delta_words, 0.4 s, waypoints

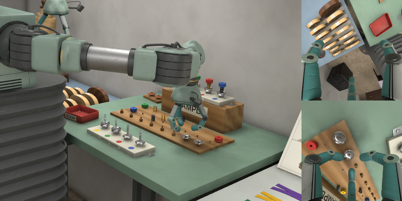R 126 508 1339, -1 100 0, -97 -1 24, 43, tips 0 -30 133, 25 15 133, -26 15 133. L -344 299 1701, 0 100 0, 67 0 -75, 142, tips 0 82 147, 71 -41 147, -71 -41 147. Base. Camera 559, 1 30 95, 100 -4 0

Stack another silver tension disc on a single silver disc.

R right 8 down 29 away 1 tipaway 0 close 1t500499500i500500500m500500500 L right 0 B500500500
